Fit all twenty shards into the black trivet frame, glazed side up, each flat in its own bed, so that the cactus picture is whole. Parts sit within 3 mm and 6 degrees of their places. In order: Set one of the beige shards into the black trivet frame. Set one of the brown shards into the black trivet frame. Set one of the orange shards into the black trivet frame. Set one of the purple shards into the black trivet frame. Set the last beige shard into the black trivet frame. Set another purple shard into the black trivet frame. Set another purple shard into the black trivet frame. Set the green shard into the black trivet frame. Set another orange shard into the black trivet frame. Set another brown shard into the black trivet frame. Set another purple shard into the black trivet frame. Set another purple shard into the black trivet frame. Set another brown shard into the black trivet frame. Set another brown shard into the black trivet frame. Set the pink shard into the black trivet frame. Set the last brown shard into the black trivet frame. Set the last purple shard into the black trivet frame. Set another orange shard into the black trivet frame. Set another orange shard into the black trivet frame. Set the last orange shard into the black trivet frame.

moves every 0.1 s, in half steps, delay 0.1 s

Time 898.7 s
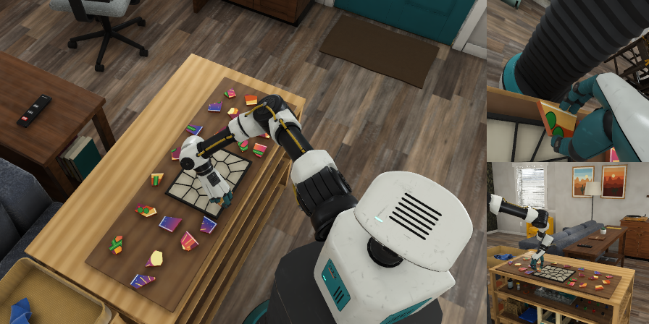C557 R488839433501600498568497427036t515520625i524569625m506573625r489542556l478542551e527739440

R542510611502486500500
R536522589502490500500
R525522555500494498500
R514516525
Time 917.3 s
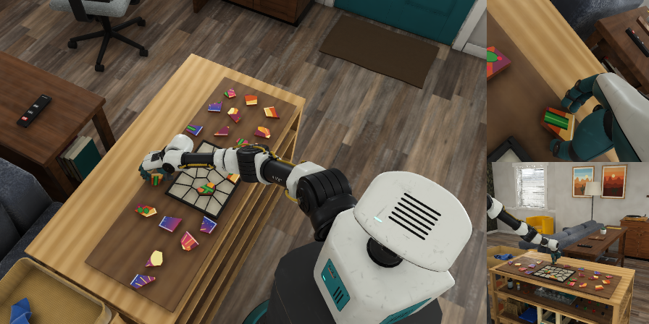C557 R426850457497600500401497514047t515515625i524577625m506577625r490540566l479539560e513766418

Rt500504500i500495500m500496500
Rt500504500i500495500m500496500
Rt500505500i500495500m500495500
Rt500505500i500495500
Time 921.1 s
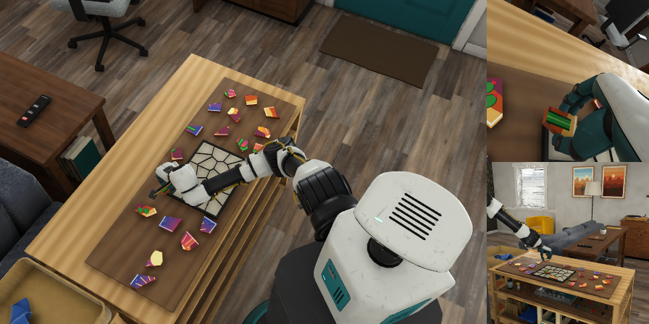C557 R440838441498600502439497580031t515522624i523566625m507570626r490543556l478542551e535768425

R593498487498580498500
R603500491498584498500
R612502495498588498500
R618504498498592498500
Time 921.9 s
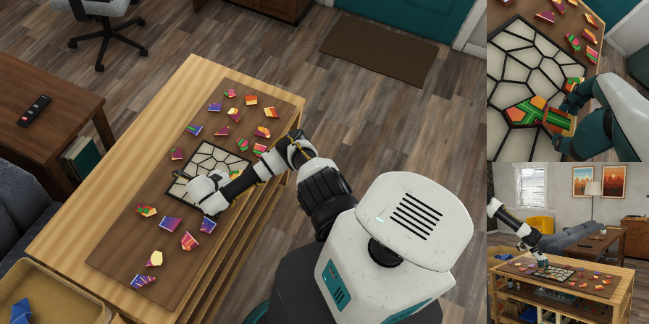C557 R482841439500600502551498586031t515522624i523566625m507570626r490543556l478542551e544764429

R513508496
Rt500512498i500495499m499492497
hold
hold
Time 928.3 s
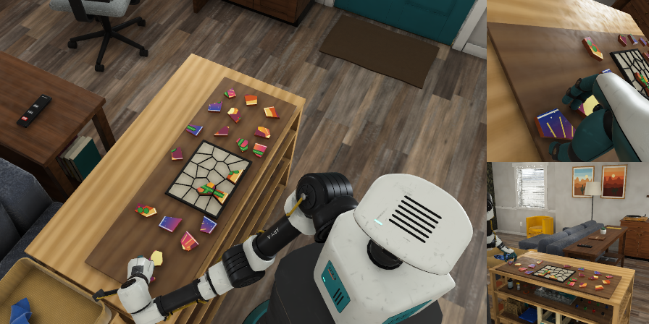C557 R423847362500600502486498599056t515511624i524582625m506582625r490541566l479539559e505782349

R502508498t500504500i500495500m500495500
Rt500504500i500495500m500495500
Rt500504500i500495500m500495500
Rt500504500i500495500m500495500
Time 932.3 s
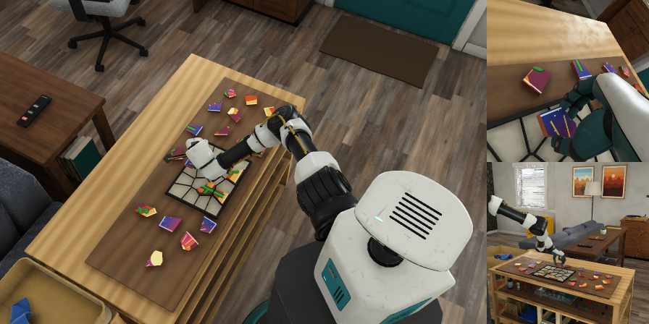C557 R463839472499600502480498598032t515520625i524571626m507565625r490543556l478542551e537749438

R520520550
R510514524
hold
R502500498
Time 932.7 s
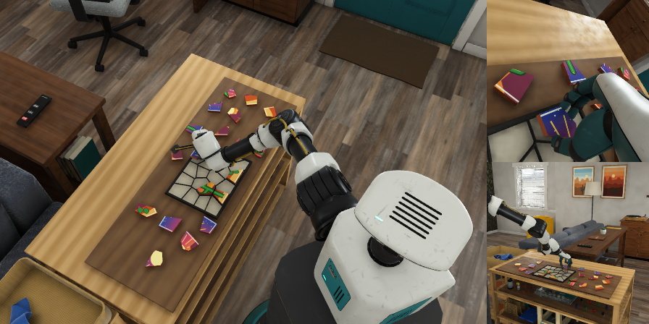C557 R466844482499600502479498598032t515520625i524571626m507565625r490543556l478542551e539752437

hold
R501496496500500500500
hold
hold
R501498496
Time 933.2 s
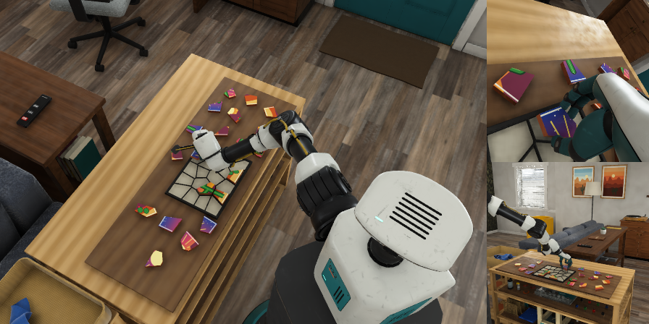C557 R466844482499600502479498598032t515520625i524571626m507565625r490543556l478542551e539753437

R501500496
R500506498502500500500
R500510498
R501512496
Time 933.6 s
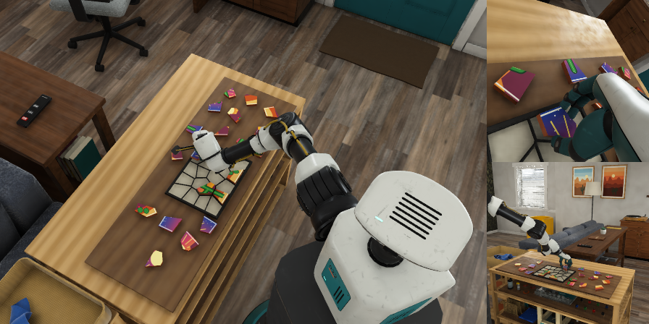C557 R466845482499600503479497598032t515520625i524571626m507565625r490543556l478542551e539754436

R501512496
R500508498
R500504498
hold
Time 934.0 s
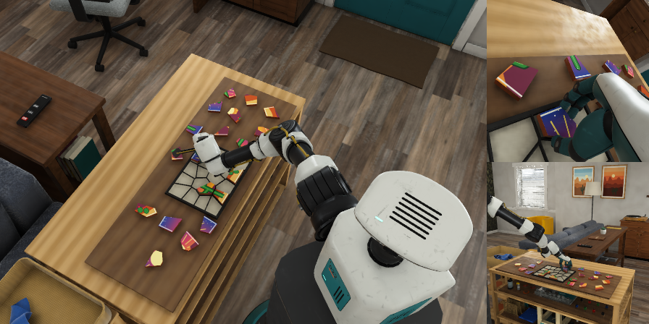C557 R466849482499600503479497598032t515520625i524571626m507565625r490543556l478542551e539759433

hold
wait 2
Rt500509498i500495499m499496498
Rt500503500i500498500m500499500
Rt500499500i500501500m500501500
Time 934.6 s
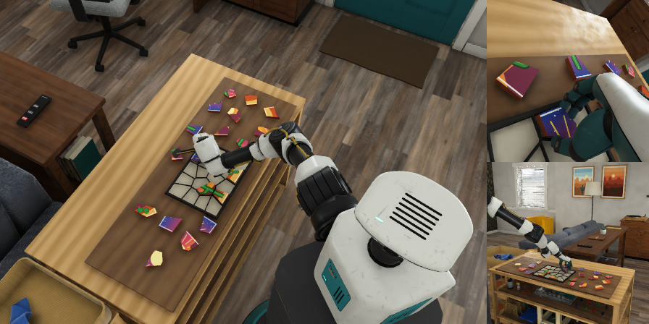C557 R466849482499600503479497598033t515519625i524570626m506565625r490543556l478542551e539760432

Rt500497500i500504500m500504500
R500488498t500496500i500506500m500506500
R501478496t500485499i500515499m500520500r500500503l500498504
R499460496t500483499i500518499m500524500r500499503l500499503
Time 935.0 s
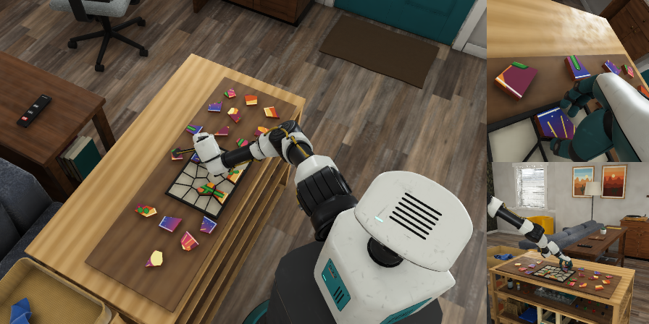C557 R466849482499600503479497598040t515516625i524574626m506568625r490543556l478542551e539759433

R496450489t500489500r500498507l501498506
R491456468500502498500t500496500r500499504l501500503
R485472447500506498500r500499503l500500503
R475484421500508500500r500500502l500500502
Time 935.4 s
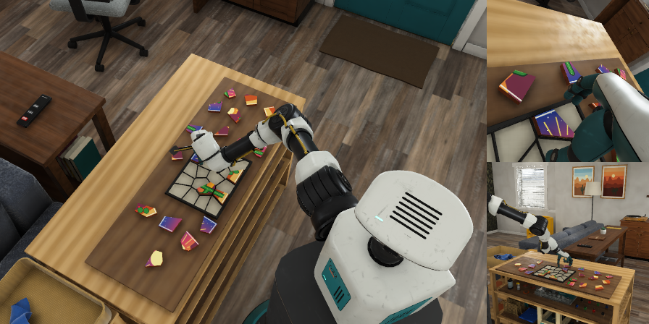C557 R466841480499600503480497598075t515501624i524592625m506592625r490541562l479540556e538748439

R469492397498510500500
R464496387498510500500r500500502
R463496382500510500500r500500502l500500501
R463498382500510500500
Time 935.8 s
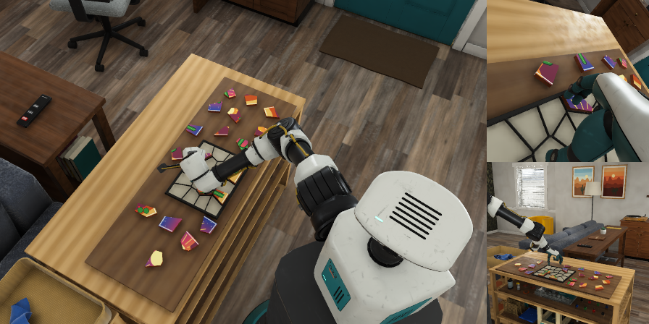C557 R459839460499600503486497599075t515501624i524592625m506592625r490541564l478540558e538757434

R463498382500510498500
R463498384500510498500l501499501
R463498384498510500500
R463498384498510500500
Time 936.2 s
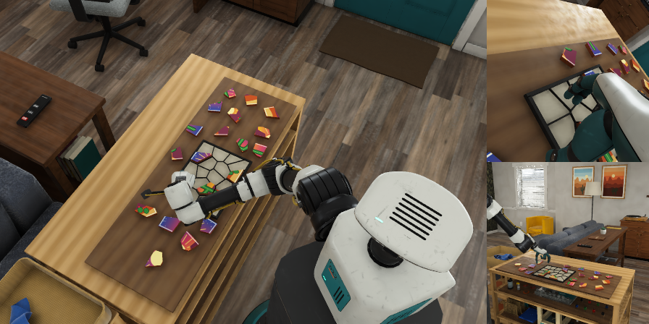C557 R452839435500600503494497600075t515501624i524592625m506592625r490541565l478540559e533777415

R465500385500510500500
R465498383500510500500
R465498385500510500500
R463498384500510500500
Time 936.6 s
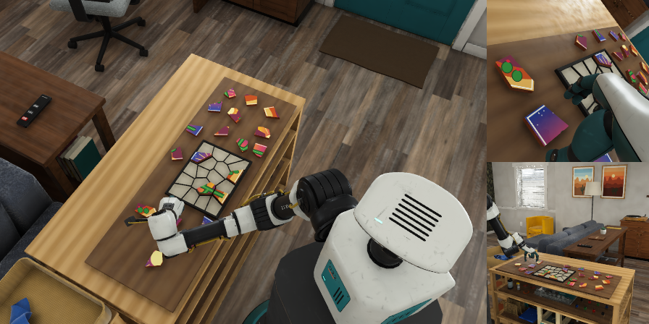C557 R443839407500600502503498600075t515501624i524592625m506592625r490541566l479539560e524788390

R466502391500510502500
R472510402500510502500
R478520423500508500500
R486520451
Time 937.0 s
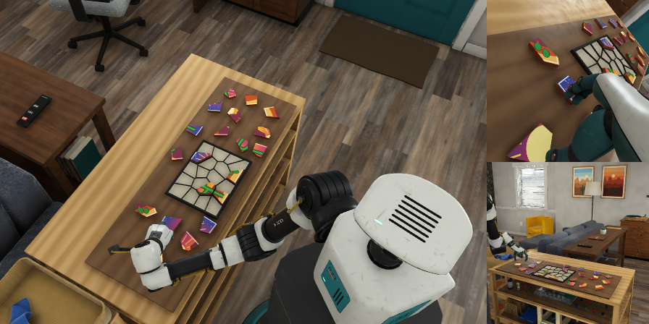C557 R436841385500600502510498599075t515501624i524592625m506592625r490541566l479539560e514789368

R494514475
hold
hold
R502496500
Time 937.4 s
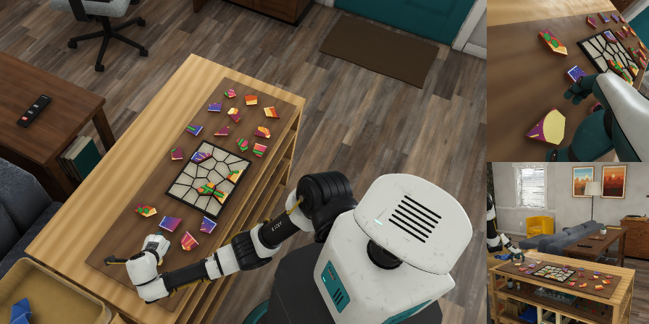C557 R434844380501600502511498599075t515501624i524592625m506592625r490541566l479539560e511787362

hold
R502498498t500506500i499493500m500495500
R502508498
R502518498i500493500m500495500
R500524500t500505500i500494500m500495500
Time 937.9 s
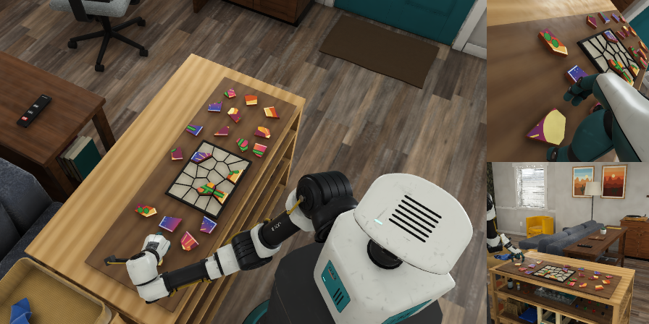C557 R434845380500600502511498599067t515506624i523587625m506588625r490541566l479539560e511787362

R500524500t500505500i500494500m500495500
R502518498t500505500i500494500m500495500
R502508498t500505500i500495500m500495500
R502502498t500504500i500499500m500495500
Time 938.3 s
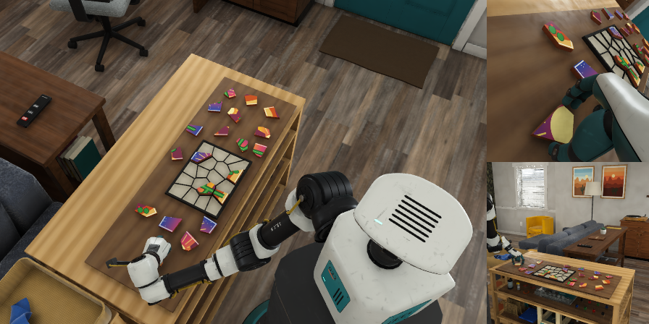C557 R434850380501600502511498599055t515511624i524579625m506583625r490541566l479539560e510786361

Rt500499500i500501500m500495500
R504498499500502500500t500499500m500495500
Rm500495500
Rm500495500
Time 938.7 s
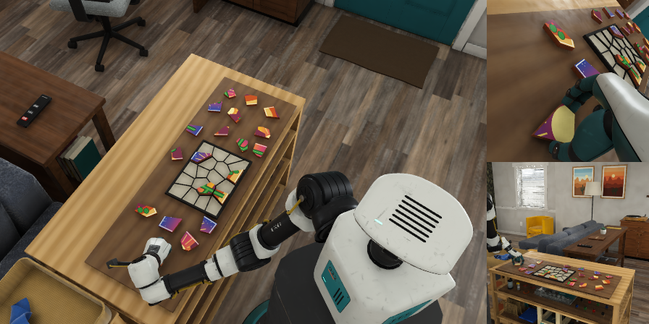C557 R434851380500600502512498599051t515512624i524579625m506576625r490541566l479539560e510786361

Rm500495500
Rt500505500i500499500m500499499
Rt500510499i500496500m500498499r500500498l500500498
Rt501514499i500495500m500497499r500500497
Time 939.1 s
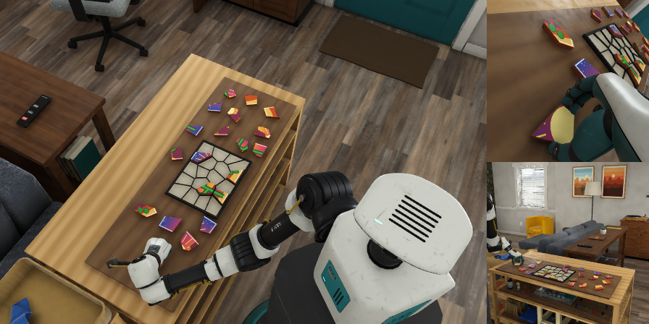C557 R434851380500600502512498599050t515511624i524579625m506573626r490541566l479539560e510786361

Rm500494498l501500497
Rt500512499i499494500m500492498r500500497
Rr500500497l501501497
hold
